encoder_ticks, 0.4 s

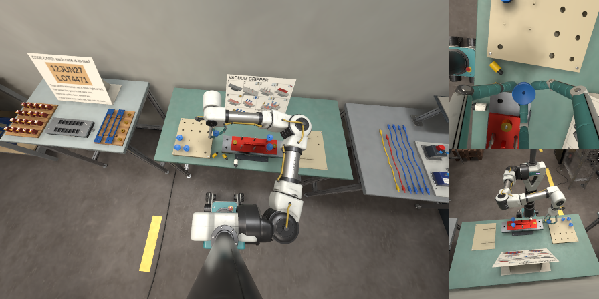R joints 101 19 -82 109 99 -97 117, 513 58 151, 1 0 -100, 90 -43 1, 30, tips 0 -21 199, 18 10 199, -19 11 199. Torso joints 297. Base. Camera 103 -3 956, 36 1 -93, 1 -100 0
3201,2262,1112,3289,3170,944,3374,30,0,-21,199,18,10,199,-19,11,199,297,0,0,2048

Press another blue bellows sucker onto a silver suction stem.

3209,2444,1155,3391,3221,897,3262,15,0,-10,196,2,1,193,-4,2,194,297,0,0,2048
